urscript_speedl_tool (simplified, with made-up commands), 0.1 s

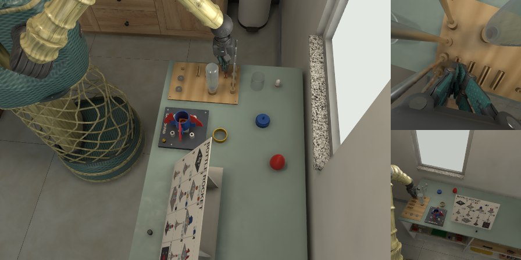R 61 1169 942, 8 100 -1, -99 8 12, 3. Base. Camera 1236, -5 88 47, 100 6 0

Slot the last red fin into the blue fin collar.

speedl(in_tool([0.001, -0.009, -0.076, 0.00, 0.00, 0.00]), a=5)
rq_move(255)
set_base([0.000, 0.000, 0.00])
